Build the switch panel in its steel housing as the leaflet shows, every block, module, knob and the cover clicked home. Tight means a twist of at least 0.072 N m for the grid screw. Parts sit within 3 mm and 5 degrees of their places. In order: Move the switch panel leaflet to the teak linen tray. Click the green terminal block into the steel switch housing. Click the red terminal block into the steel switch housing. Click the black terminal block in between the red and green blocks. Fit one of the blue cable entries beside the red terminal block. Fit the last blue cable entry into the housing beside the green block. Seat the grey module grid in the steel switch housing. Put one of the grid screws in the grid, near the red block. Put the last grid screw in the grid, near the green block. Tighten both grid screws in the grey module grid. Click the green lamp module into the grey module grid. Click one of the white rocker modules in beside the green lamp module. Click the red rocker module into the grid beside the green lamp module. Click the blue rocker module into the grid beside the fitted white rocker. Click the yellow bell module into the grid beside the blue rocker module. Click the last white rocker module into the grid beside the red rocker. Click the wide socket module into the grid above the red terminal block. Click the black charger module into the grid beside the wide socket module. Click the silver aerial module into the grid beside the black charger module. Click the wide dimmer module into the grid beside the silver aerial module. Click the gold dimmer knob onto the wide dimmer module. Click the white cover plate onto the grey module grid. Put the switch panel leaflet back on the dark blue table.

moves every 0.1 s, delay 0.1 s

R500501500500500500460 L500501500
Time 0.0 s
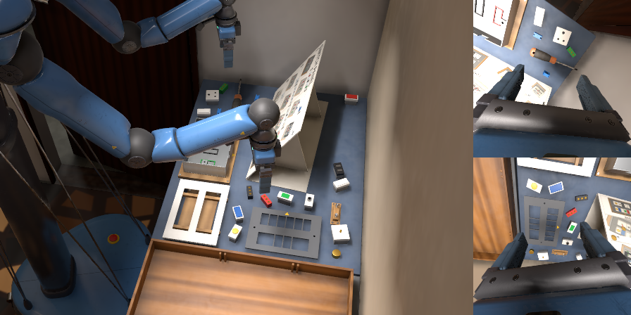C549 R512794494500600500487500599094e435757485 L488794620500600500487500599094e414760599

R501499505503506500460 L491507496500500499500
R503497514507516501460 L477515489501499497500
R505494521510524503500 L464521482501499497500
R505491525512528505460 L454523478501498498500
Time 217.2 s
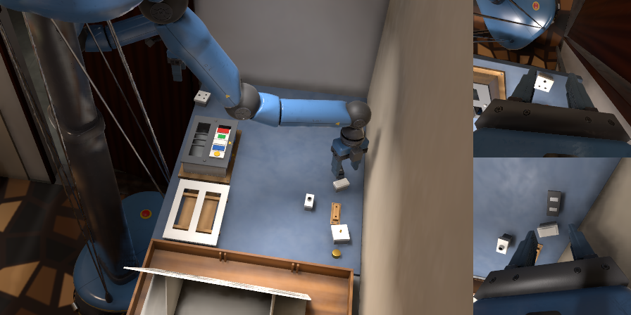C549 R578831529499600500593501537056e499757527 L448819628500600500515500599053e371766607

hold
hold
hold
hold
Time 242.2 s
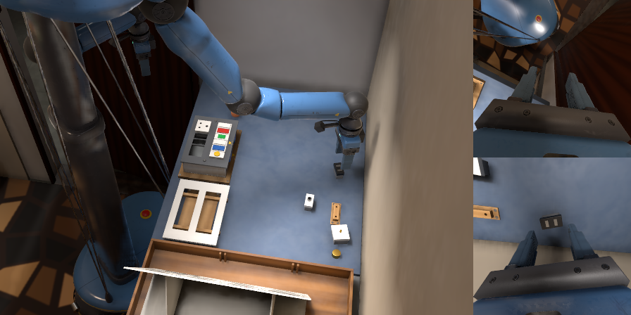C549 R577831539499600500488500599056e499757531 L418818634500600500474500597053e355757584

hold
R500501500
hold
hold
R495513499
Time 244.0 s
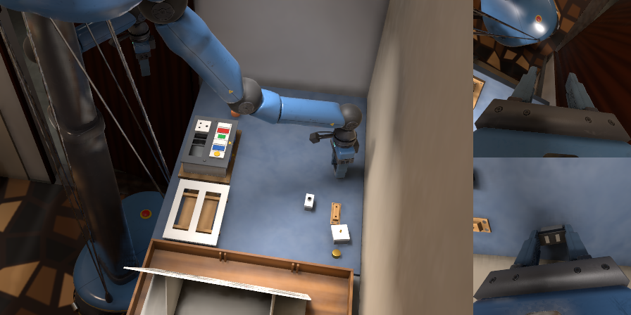C549 R575842539500600500488500599044e500756531 L417818634500600500474500597053e355757584

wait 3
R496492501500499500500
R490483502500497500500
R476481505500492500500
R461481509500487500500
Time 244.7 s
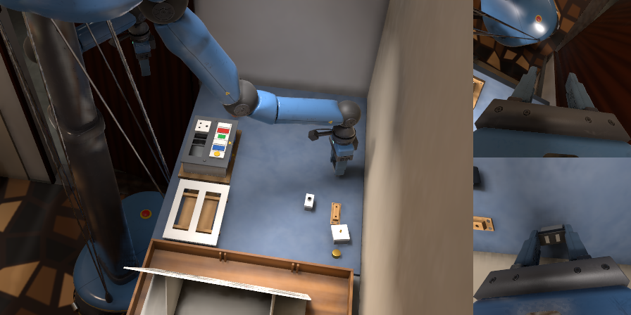C549 R573838539500600500486500599044e496759530 L418818634500600500474500597053e355757584

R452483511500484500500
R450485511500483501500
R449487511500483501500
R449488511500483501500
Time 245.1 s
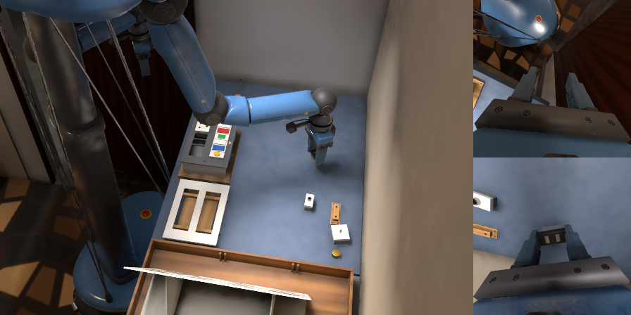C549 R557830543501600500468500595044e475766529 L417818634500600500474500597053e355757584

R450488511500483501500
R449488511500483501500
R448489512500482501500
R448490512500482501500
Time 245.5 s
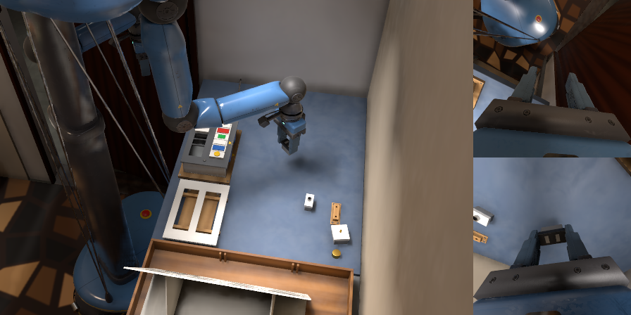C549 R532823549500600500442500582044e455769526 L417818634500600500474500597053e355757584

R449490511501483501500
R449491511501483501500
R449493512500482501500
R448494512500482501500
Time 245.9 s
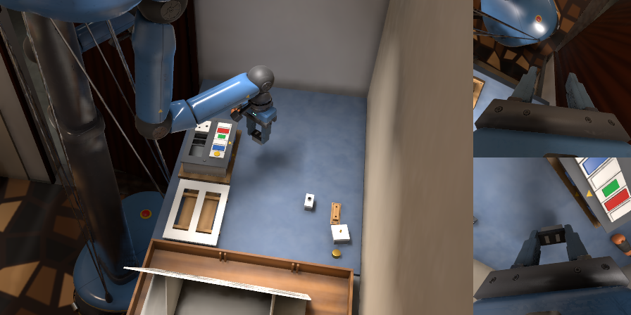C549 R510818554500600500423500564044e439767518 L417818634500600500474500597053e355757584

R448496512501483500500
R448497512501483500500
R449500512500482501500
R451503511500483501500
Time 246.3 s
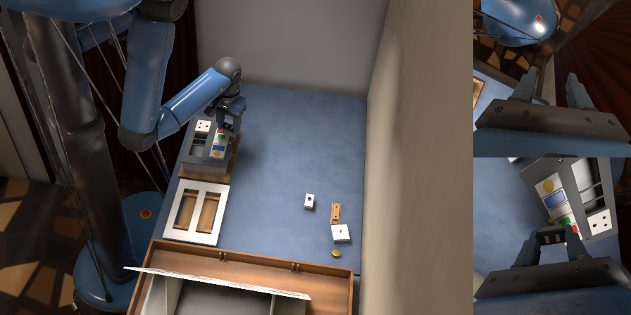C549 R487816560500600500409501542044e432763502 L417818634500600500474500597053e355757584

R458506510501486501500
R468510508501489501500
R481514505500493501500
R492516502
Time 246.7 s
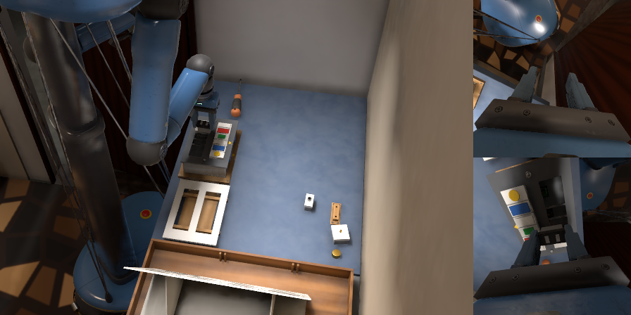C549 R469818564500600500402500521044e441760489 L417818634500600500474500597053e355757584

R498511501
R499504500
hold
hold
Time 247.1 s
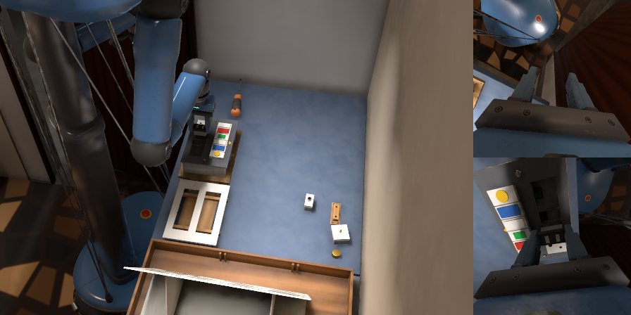C549 R467822565500600500402500519044e442760489 L417818634500600500474500597053e355757584

hold
R500502500
R500505500
R500507500
R500506500
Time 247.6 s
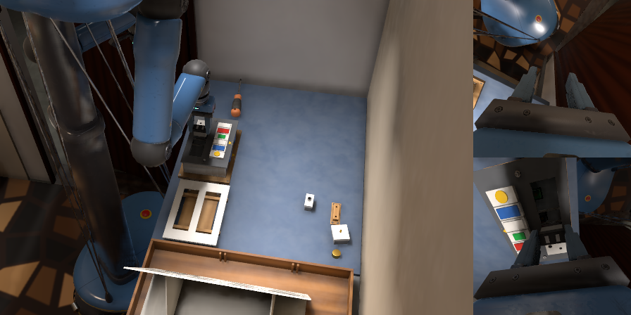C549 R467823565500600500402500519044e443760489 L417818634500600500474500597053e355757584

R500506500
R500507500
R500506500
R500506500
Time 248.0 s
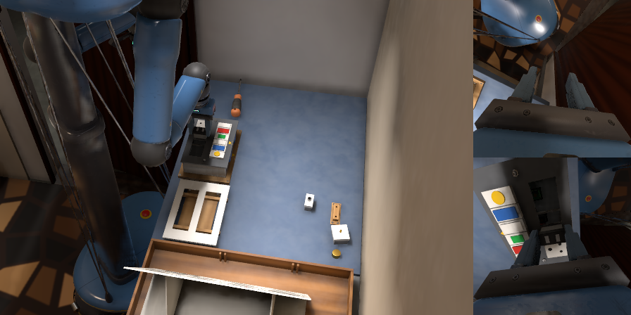C549 R467825565500600500402500519044e443760489 L417818634500600500474500597053e355757584

R500506500
R500506500
R500506500
R500506500
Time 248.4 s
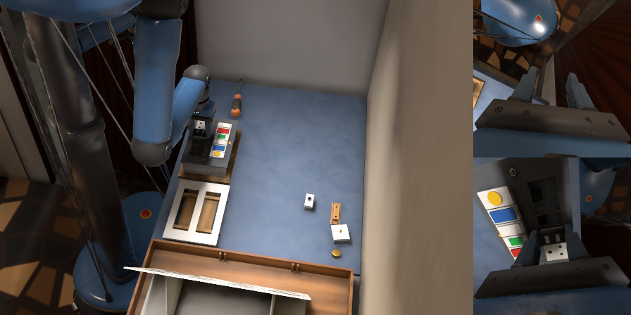C549 R467827565500600500402500519044e443761489 L417818634500600500474500597053e355757584

R500506500
R500506500
R500506500
R500506500
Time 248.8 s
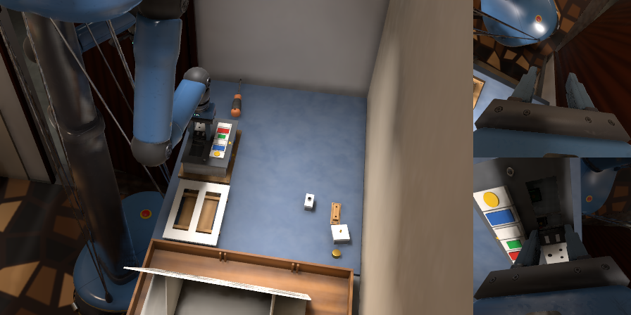C549 R467830565500600500402500519044e443761490 L417818634500600500474500597053e355757584

R500507500
R500510500
R500512500500499500500
R500501500500500500500
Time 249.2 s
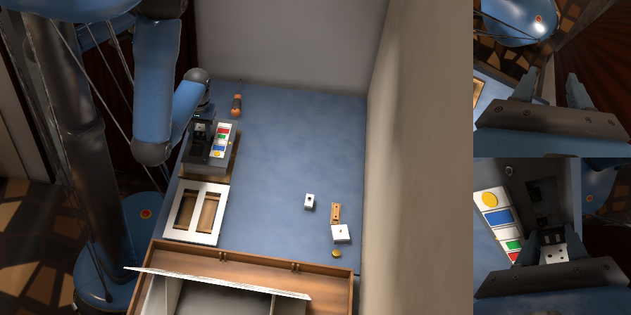C549 R467830565500600500402500519044e443761490 L417818634500600500474500597053e355756584

hold
hold
hold
hold
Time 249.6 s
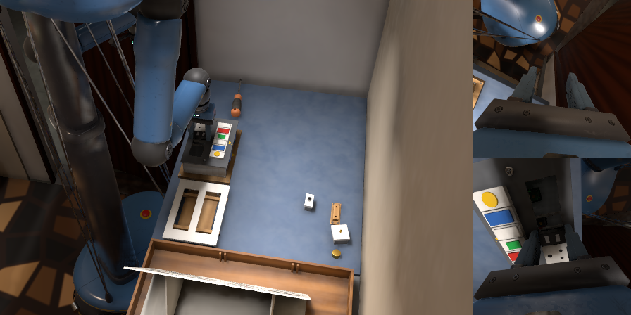C549 R467830565500600500402500519044e443761489 L417818634500600500474500597053e355757584

hold
R500502500500499500510
R500502500500499500509
hold
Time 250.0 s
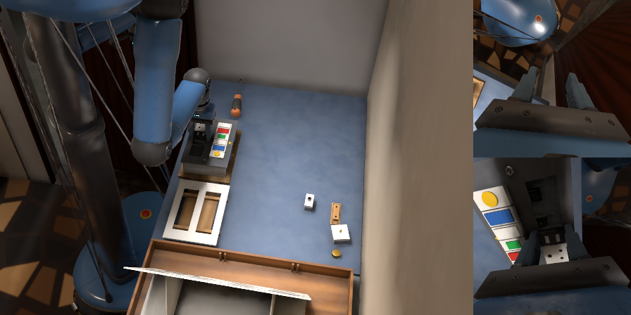C549 R467830565500600500402500518044e443761490 L417818634500600500474500597053e355757584

hold
R500502500
hold
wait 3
R502493498500501500500
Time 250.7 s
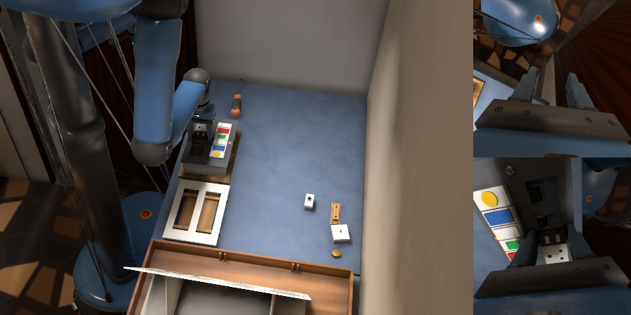C549 R467830565500600500402500518053e443761490 L417818634500600500474500597053e355757584

R506484496500503500503
R516484491499509501500
R526489485499514501500
R535492480499518501500
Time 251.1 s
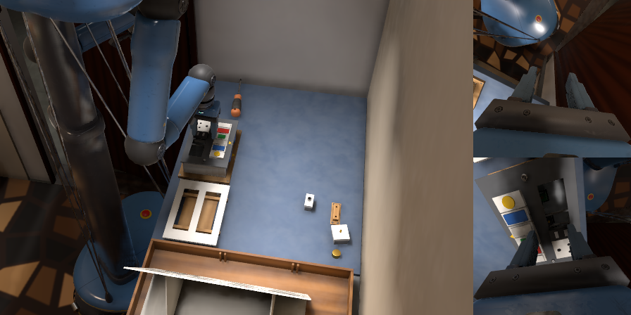C549 R471825562499600500403499524053e439760490 L417818634500600500474500597053e355757584

R540494477498521502500
R542496477497522501500
R542498477497521500500
R542500476497521500500
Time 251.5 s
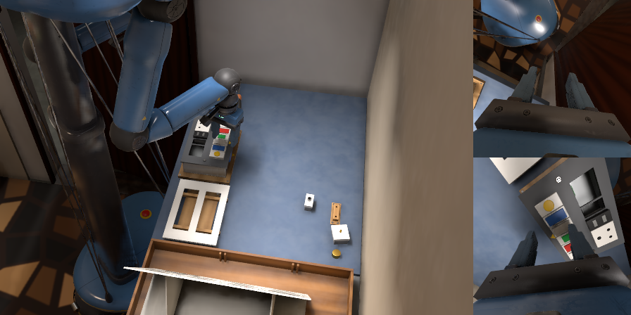C549 R489821552496600498417498555056e427762504 L417818634500600500474500597053e355757584

R542500475497522500500
R542501475497522500500
R542502474497522499500
R541503473497522499500
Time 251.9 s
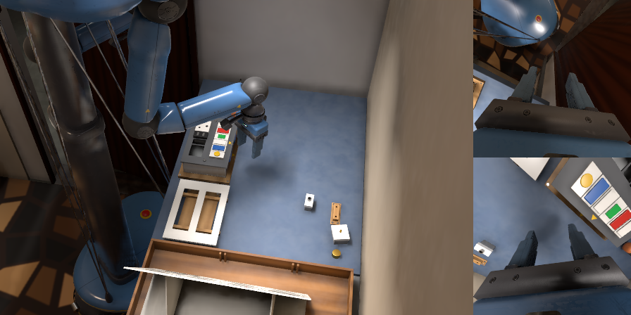C549 R505821542494600497436499577056e433766518 L417818634500600500474500597053e355757584

R541504474497522498500
R541504473498522498500
R540505472499522497500
R539506472500522497500
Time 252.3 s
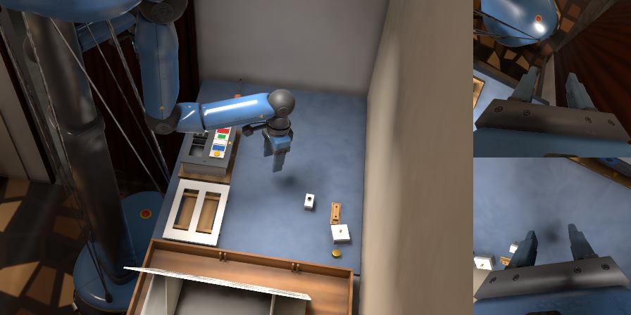C549 R525822528495600496469502595056e446769525 L417818634500600500474500597053e355757584

R539506472500522497500
R539506471500522497500
R537508472501521497500
R533510475501518497500
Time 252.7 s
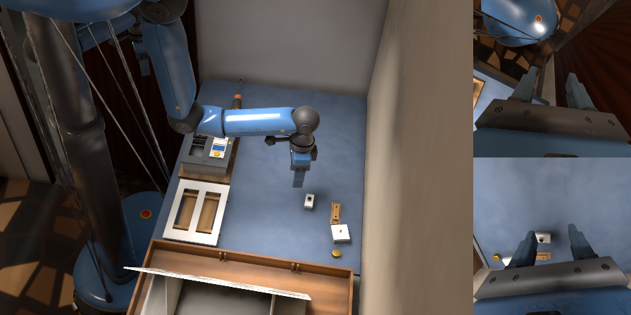C549 R541825516497600498502502600056e461769525 L417818634500600500474500597053e355757584

R527511479501515498500
R517513487500510498500
R508514495500505499500
R502510499
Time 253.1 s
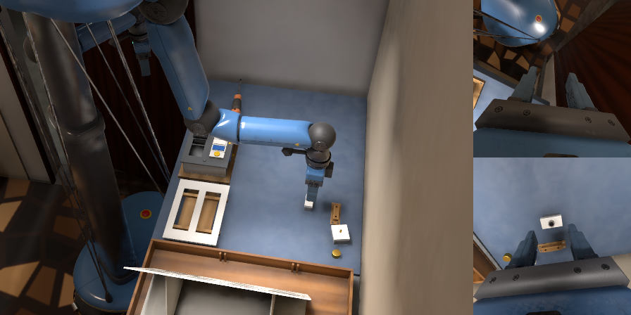C549 R551830508500600500522500598056e472767522 L418818634500600500474500597053e355757584

hold
hold
R495512501
R492522502
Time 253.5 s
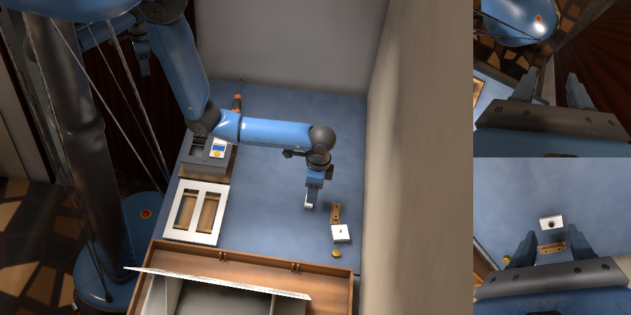C549 R551832508500600500523500597056e473767522 L417818634500600500474500597053e355757584

R494522501
R497518500
R499513500
R500508500
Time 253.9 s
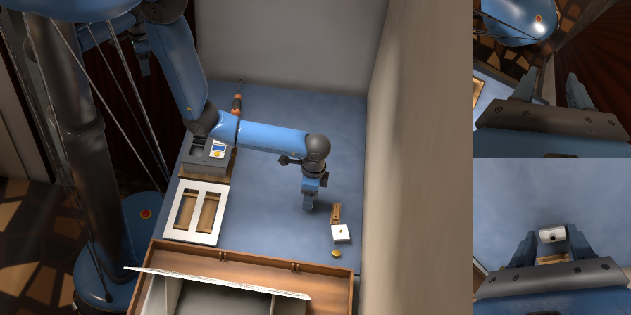C549 R549840508500600500522500597056e472767522 L417818634500600500474500597053e355757584

hold
hold
R500501500500500500479
hold
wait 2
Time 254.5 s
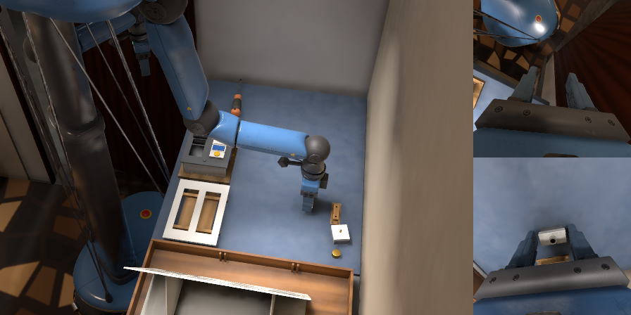C549 R549842508500600500522500597056e472767522 L417818634500600500474500597053e355757584

hold
hold
hold
hold
R497492502500498500500
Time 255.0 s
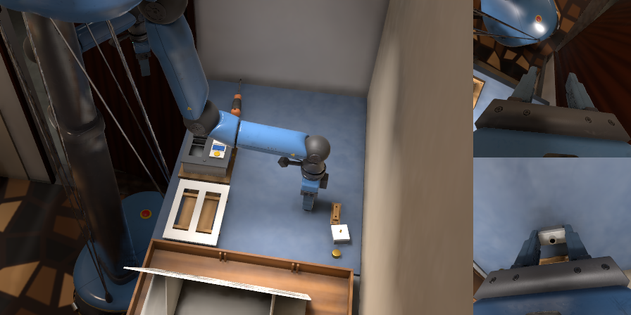C549 R549842508500600500522500597044e472767522 L417818634500600500474500597053e355757584

R493483506499495500500
R483480513498489501500
R472480520498484503500
R466482525498481504500
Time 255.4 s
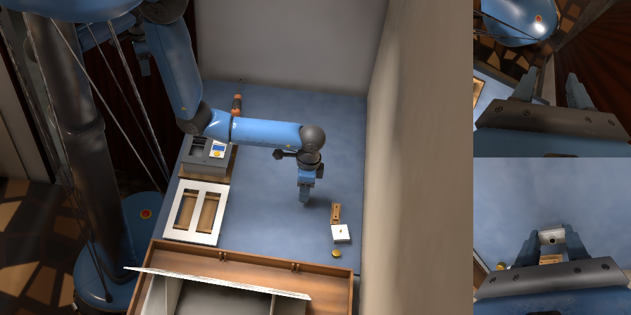C549 R545835511499600499514501599044e467768524 L418818634500600500474500597053e355757584

R465484527498479504500
R464485527498478504500
R464486526498478504500
R463487525500479504500
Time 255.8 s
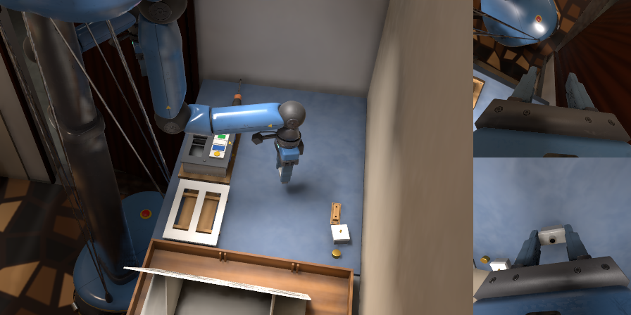C549 R528826524495600493478505598044e453769526 L417818634500600500474500597053e355757584

R462487525501479504500
R461488524501478503500
R460489524502478503500
R460491523503478502500
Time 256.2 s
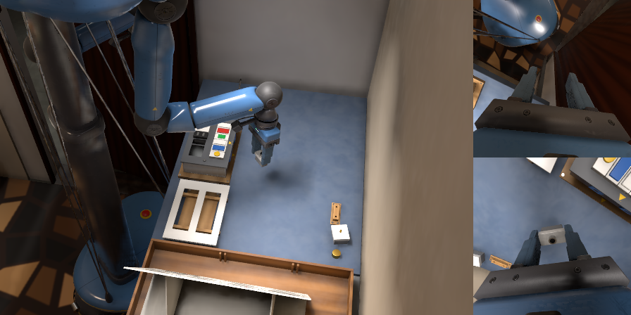C549 R514821534493599492452504587044e439768522 L417818634500600500474500597053e355757584

R460492522503478501500
R459494521503478501500
R458495521504478501500
R458497520504478500500
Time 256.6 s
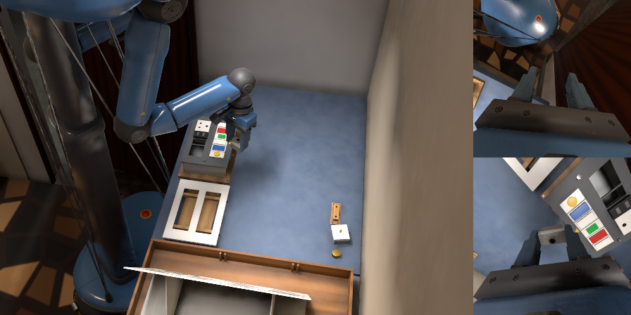C549 R494816545495600493423500563044e428764512 L417818634500600500474500597053e355757584

R458499520504478499500
R459501519504479499500
R460504518504480499500
R466508515504483499500
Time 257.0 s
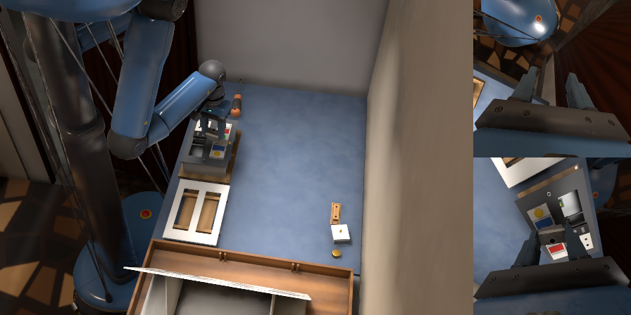C549 R476815554498600497406500535044e428759494 L417818634500600500474500597053e355757584

R473511512503486499500
R484514508501491500500
R493516504
R498511502
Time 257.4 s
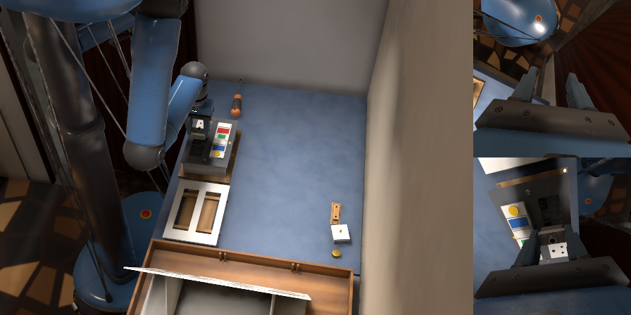C549 R467819558500600500402500519044e439757483 L417818634500600500474500597053e355757584

R499505501
hold
hold
hold
R500502500
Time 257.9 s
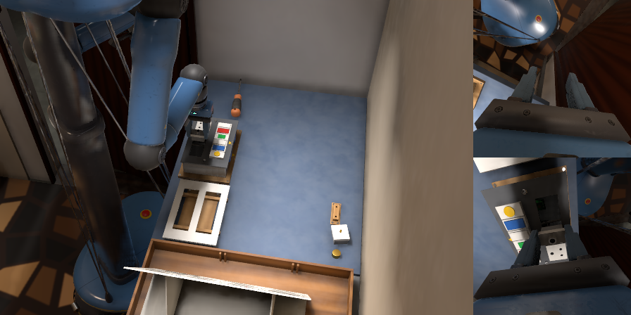C549 R466821558500600500402500518044e440757483 L417818634500600500474500597053e355757584

R500504500
R500506500
R500506500
R500506500
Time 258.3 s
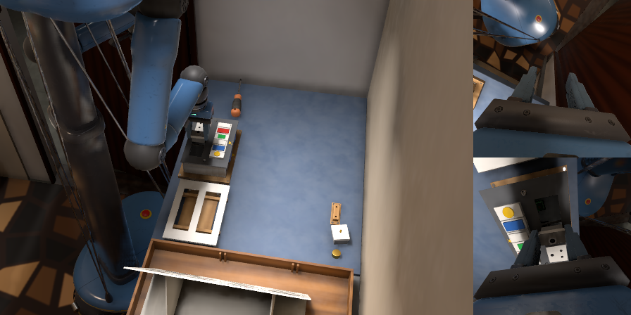C549 R466823558500600500402500518044e440757483 L417818634500600500474500597053e355757584

R500507500
R500507500
R500506500
R500506500
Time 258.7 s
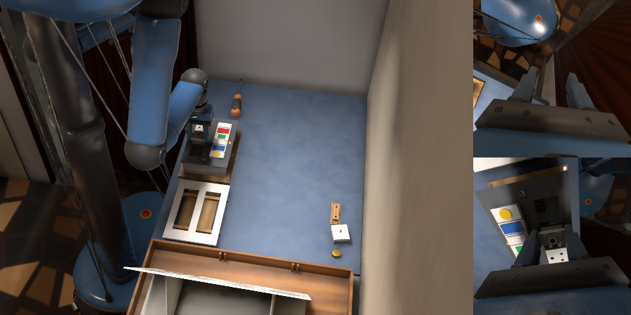C549 R466825558500600500402500518044e440757484 L417818634500600500474500597053e355757584

R500506500
R500506500
R500506500
R500506500
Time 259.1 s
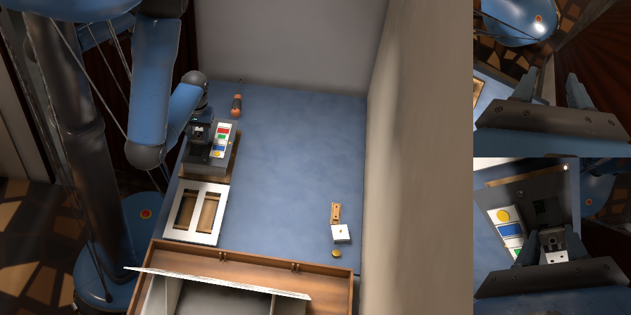C549 R466828558500600500402500518044e440757484 L417818634500600500474500597053e355757584

R500506500
R500506500
R500506500
R500506500
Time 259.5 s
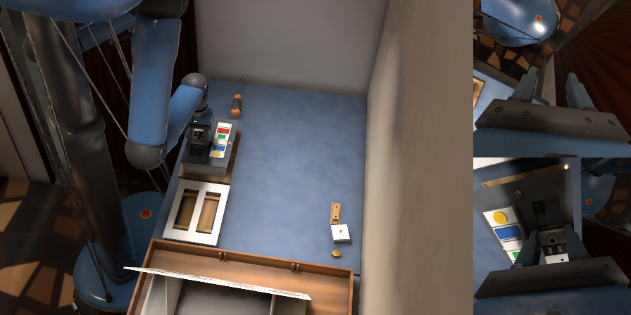C549 R466829558500600500402500518044e440758484 L417818634500600500474500597053e355757584

R500509500
R500511500
R500501500
hold
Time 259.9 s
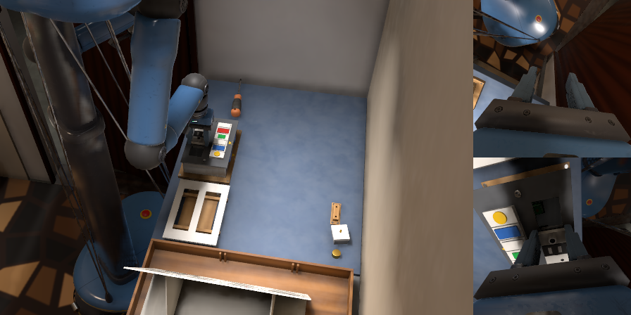C549 R466830559500600500402500518044e440758485 L417818634500600500474500597053e355756584

hold
hold
hold
hold
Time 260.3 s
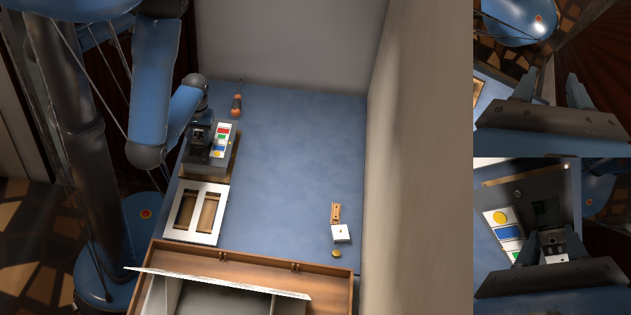C549 R466830559500600500402500518044e440758484 L417818634500600500474500597053e355757584

R500502500500500500510
R500503500500500500509
hold
hold
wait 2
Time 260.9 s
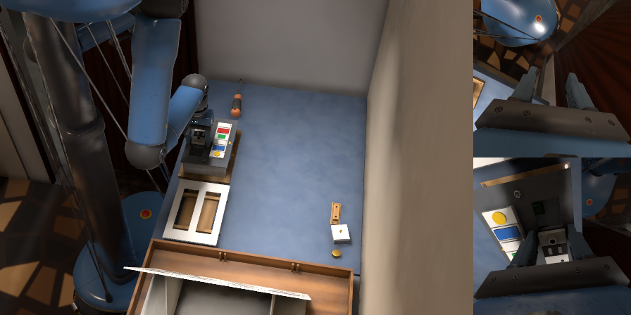C549 R466830559500600500402500519053e440758485 L417818634500600500474500597053e355757584

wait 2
R502492498
R507483495500499500503
R519483490498498501500
R530488485497498503500
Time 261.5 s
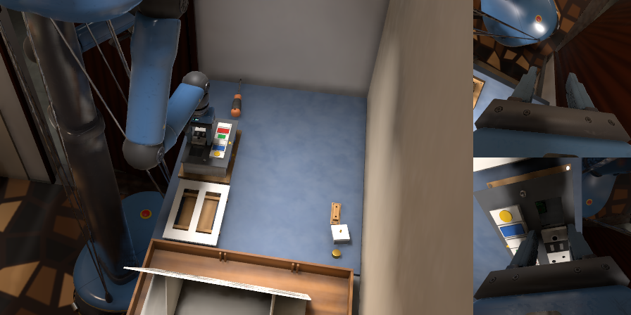C549 R467826557500600500402500518053e438757484 L417818634500600500474500597053e355757584

R537492481496498503500
R541495479495498503500
R545497477495498503500
R550499474495497503500
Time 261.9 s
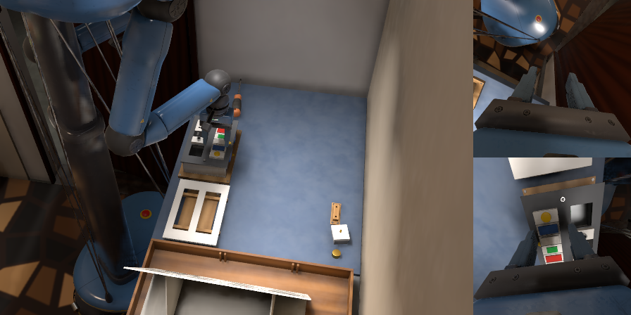C549 R482822549495600495401496515056e425760500 L417818634500600500474500597053e355757584

R553500470495497502500
R553501468496497501500
R552501466497497501500
R551501465498497500500
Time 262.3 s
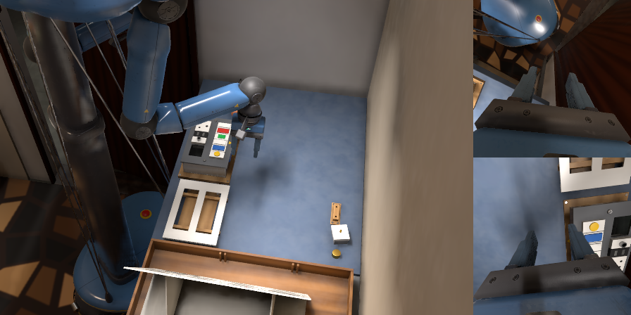C549 R504821537491599489401492511056e433766519 L417818634500600500474500597053e355757584

R550502464500497499500
R550503463501497499500
R550504463501497499500
R549504462501497498500
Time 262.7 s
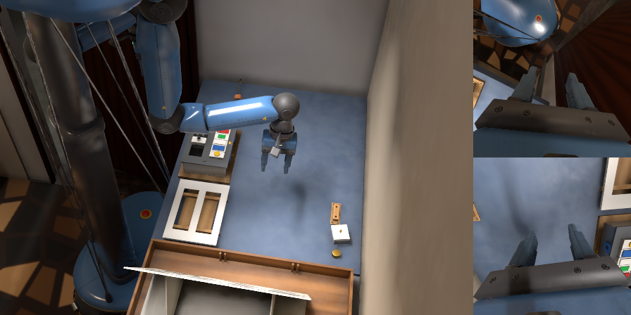C549 R526821521491599490401492507056e451769526 L417818634500600500474500597053e355757584

R548505461502497497500
R547505461503497497500
R547506461504497497500
R547507461504497496500
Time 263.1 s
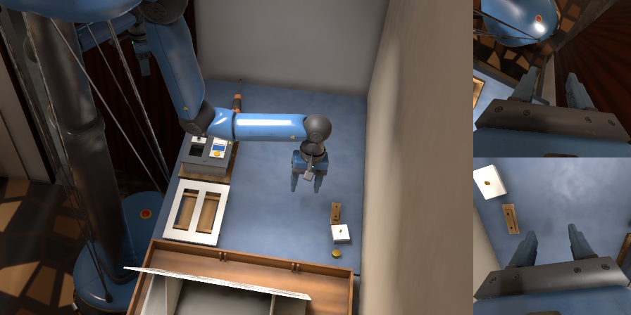C549 R547823503494600494400494502056e471767522 L417818634500600500474500597053e355757584

R544508463503497496500
R538509468503497497500
R529511476502498498500
R517514486501499498500
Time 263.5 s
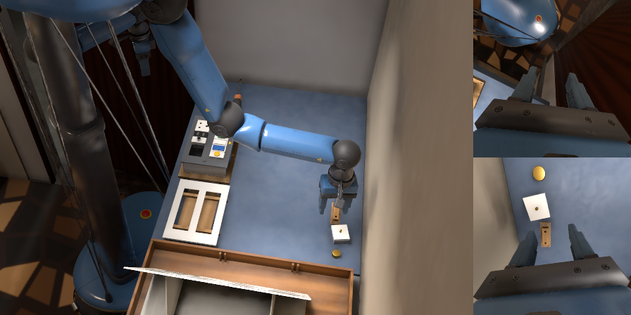C549 R565827487499600500400499497056e490761513 L417818634500600500474500597053e355757584

R508513495
hold
hold
hold
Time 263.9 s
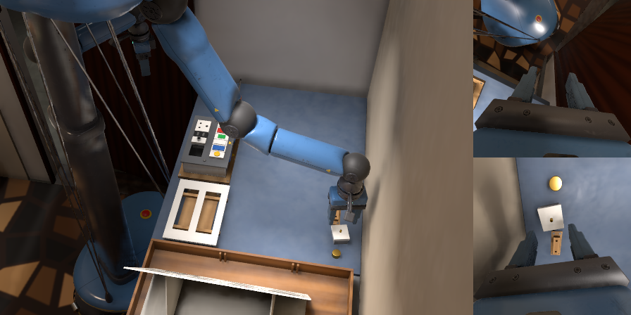C549 R569831483500600501400500496056e496757510 L417818634500600500474500597053e355757584

R501502500
hold
hold
R500501500
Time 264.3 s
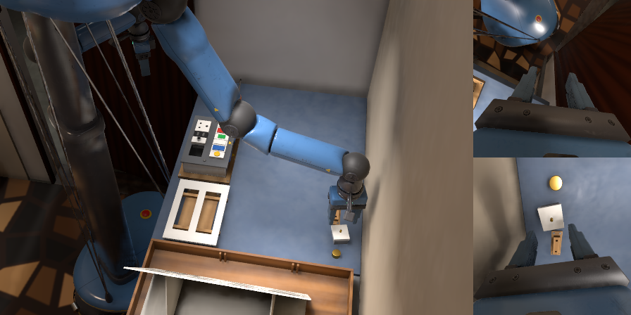C549 R570831483500600500400500496056e496757510 L417818634500600500474500597053e355757584

R500502500
R499511497500499500500
R498521494
R499523495500499500500
